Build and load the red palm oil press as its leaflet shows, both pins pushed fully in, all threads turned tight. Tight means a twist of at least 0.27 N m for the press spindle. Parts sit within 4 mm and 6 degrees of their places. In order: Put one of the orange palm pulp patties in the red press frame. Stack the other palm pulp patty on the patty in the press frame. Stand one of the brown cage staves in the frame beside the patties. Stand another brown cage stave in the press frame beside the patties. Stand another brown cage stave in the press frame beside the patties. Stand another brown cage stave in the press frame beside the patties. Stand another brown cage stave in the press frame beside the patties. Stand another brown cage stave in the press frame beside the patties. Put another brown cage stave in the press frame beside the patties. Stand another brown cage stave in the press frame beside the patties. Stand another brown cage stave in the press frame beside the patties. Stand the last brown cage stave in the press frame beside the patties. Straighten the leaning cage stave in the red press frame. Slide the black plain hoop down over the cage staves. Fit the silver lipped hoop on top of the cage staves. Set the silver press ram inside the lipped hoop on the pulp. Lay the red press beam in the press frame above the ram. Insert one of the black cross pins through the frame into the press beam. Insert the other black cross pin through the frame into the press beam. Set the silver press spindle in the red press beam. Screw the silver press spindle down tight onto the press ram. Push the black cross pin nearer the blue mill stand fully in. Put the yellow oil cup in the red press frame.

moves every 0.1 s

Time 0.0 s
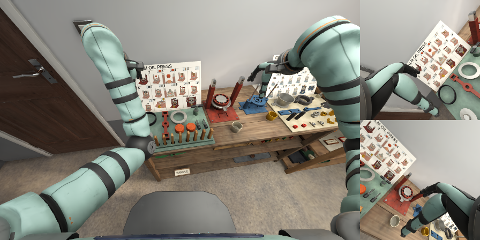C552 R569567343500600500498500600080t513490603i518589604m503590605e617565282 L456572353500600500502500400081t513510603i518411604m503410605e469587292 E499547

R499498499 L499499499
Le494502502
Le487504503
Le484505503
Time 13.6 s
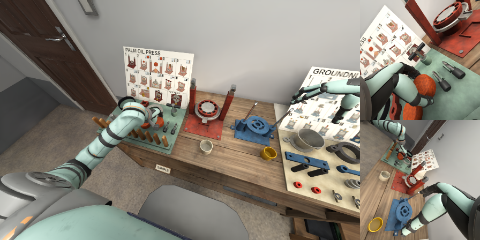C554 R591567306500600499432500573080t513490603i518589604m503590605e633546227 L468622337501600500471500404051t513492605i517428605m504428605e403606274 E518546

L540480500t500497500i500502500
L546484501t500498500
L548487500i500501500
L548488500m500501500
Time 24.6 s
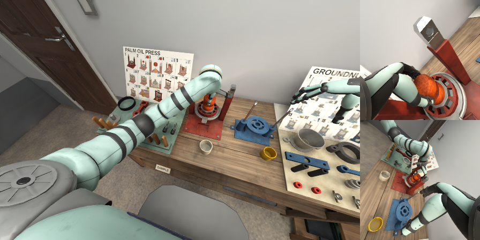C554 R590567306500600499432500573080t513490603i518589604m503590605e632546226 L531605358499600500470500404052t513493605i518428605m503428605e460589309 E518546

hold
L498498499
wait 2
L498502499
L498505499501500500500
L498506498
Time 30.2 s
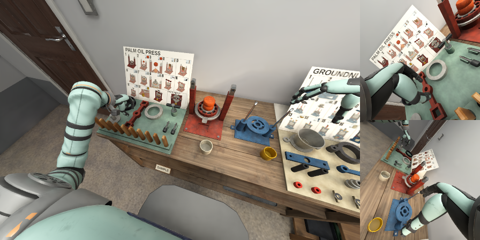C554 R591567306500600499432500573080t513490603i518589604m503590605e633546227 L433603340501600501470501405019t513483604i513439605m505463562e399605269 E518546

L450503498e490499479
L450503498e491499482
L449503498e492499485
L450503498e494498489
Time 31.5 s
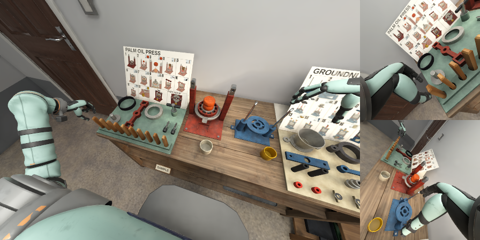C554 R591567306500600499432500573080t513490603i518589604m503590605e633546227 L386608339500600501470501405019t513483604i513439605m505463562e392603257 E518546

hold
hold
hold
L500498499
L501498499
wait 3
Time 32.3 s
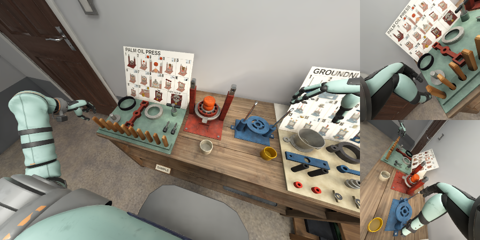C554 R591567307500600499432500573080t513490603i518589604m503590605e633546227 L387608339500600501470501405019t513483604i513439605m505463562e392603257 E518546

L500507499t500497500i500503500
L500515499t500492499i500507499m500500499
L501516499501500500500t500497500i500503500m500500501
L501514499t500500501i500499500m500500501
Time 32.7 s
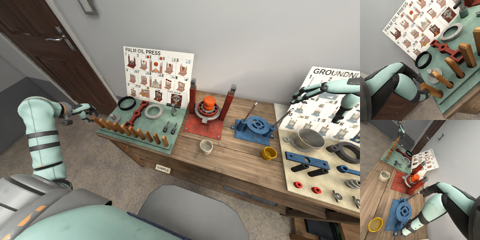C554 R591567306500600499432500573080t513490603i518589604m503590605e633546227 L387614339500600502470502405012t513478604i513444605m505464562e395606256 E518546

L500508498t500502500m500500501
hold
hold
Lt500497500i500503500
Lt500496500i500505500
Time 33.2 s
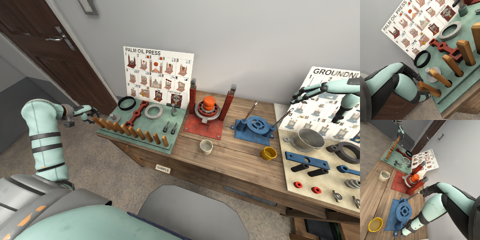C554 R591567307500600499432500573080t513490603i518589604m503590605e633546227 L387616338500600502470502405015t513480604i513441605m505464563e396607255 E518546

Lt500496500
Lt500496500i500505500
Lt500497500i500505500
Lt500497500i500505500
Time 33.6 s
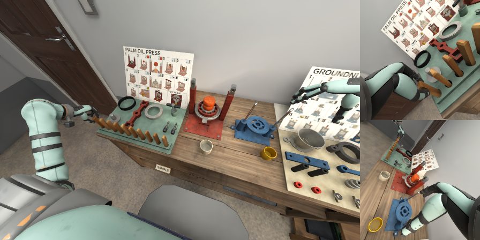C554 R591567307500600499432500573080t513490603i518589604m503590605e633546227 L387616338500600502470502405008t513475604i513447606m505464563e396607255 E518546

Lt500499499i500503499
Lt501493498i501507497m500500498
Lt501488496i502511495m500500497
Lt501486496i502512496
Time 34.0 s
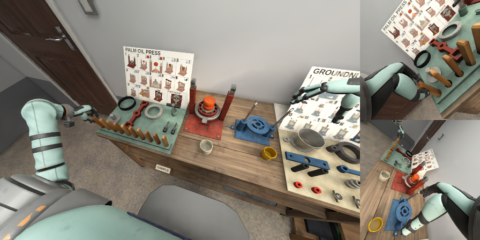C554 R591567307500600499432500573080t513490603i518589604m503590605e633546227 L387616338500600502470502405006t513475604i513449605m505463561e396607255 E518546

L500497499m500500497
L500487500m500500497e496496505
L501477501t501488496e491491507
L506474505m500500497e489488510
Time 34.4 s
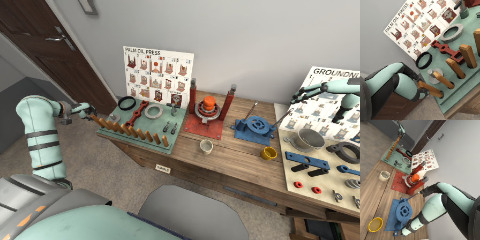C554 R591567306500600499432500573080t513490603i518589604m503590605e633546227 L387611339500600502470502405006t513474604i513449605m505463558e394605256 E518546

L512476510e491488514
L523480514e496491517
L535484515m500500498e501495518
L544488509e504499515
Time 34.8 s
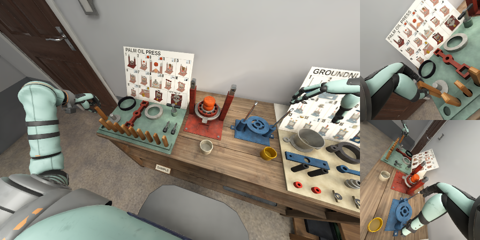C554 R591567307500600499432500573080t513490603i518589604m503590605e633546227 L395603344500600502470502405005t513474604i513448605m505463556e392601264 E518546

L549491502e506501511
L551493498m500499498e507502510
L552493497e507501512
L552494496e507501515
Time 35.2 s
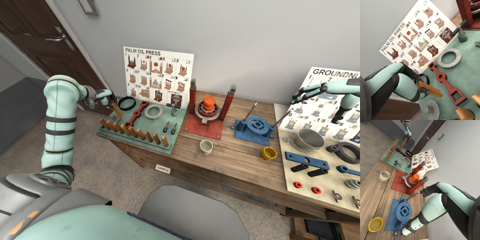C554 R591567307500600499432500573080t513490603i518589604m503590605e633546227 L417600346500600502470502404006t513474604i513448605m506463554e394601268 E518546

L552495495e509500518
L552495495e511499520
L552495495e513498523
L552495495e516498526
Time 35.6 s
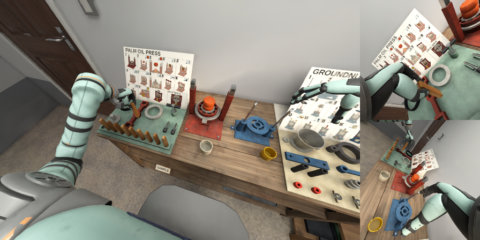C554 R591567307500600499432500573080t513490603i518589604m503590605e633546227 L443599344500600502470502404006t513474604i513448605m506462553e398600277 E518546

L551495495e519497529
L552494495e523497530
L552494495e528497530
L552494494e532497529
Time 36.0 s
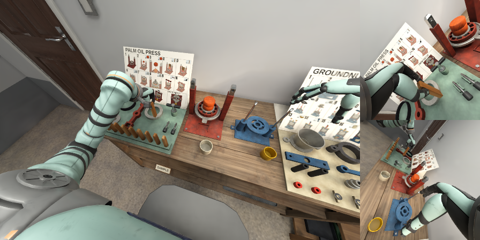C554 R591567306500600499432500573080t513490603i518589604m503590605e633546227 L466597343500600502471502404006t513474604i513448605m506462553e408598291 E518546

L551495494e536497528
L551495495e539497525
L551495495e542496522
L551494495e544495519
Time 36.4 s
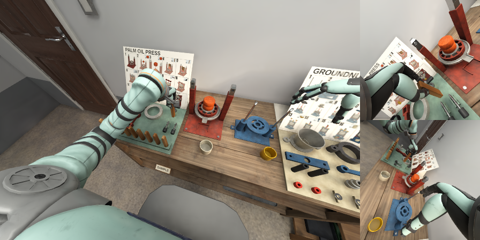C554 R591567306500600499432500573080t513490603i518589604m503590605e633546226 L489595341500600502470502404006t513474604i513448605m506462553e425596303 E518546

L551494495e545495515
L551495495
L551495495
L551495496
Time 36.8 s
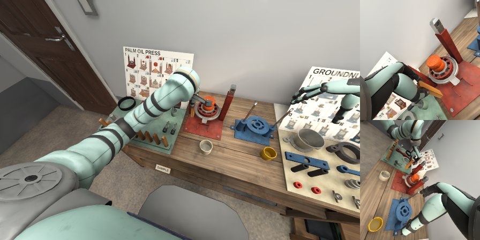C554 R591567306500600499432500573080t513490603i518589604m503590605e633546226 L512594340500600502471502404006t513474604i513448605m506462553e445593309 E518546

L550495498
L547496503
L541498509
L530501519
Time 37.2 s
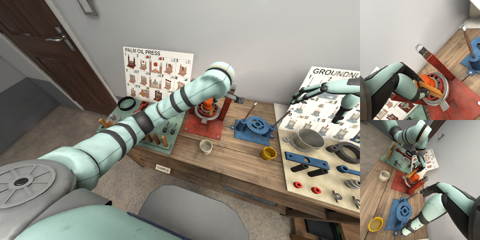C554 R590567306500600499432500573080t513490603i518589604m503590605e632546227 L534593342499600502471501404006t513474604i513448605m506462553e462586311 E518546

L518503526
L510503528
L505503526
L502501516
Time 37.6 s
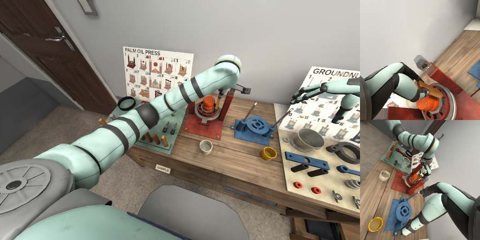C554 R590567306500600499432500573080t513490603i518589604m503590605e632546226 L540595353500600501470501404006t513474604i513448605m506462553e466579313 E518546

hold
hold
hold
hold
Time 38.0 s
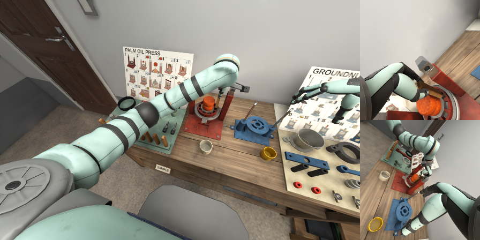C554 R590567306500600499432500573080t513490603i518589604m503590605e632546226 L541595355500600502470502405006t513474604i513448605m506462553e466579314 E518546

hold
hold
L498498499
L497498499
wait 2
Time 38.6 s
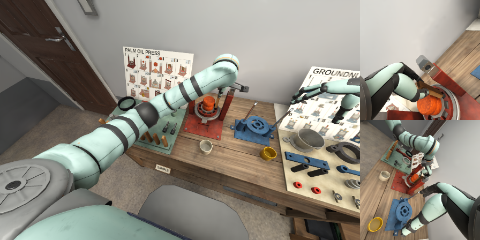C554 R590567306500600499432500573080t513490603i518589604m503590605e632546226 L540595355501600502470502405006t513474604i513448605m506462553e465579314 E518546

hold
L499502498502498500500
L499506497503498500500
L499508498502499500500
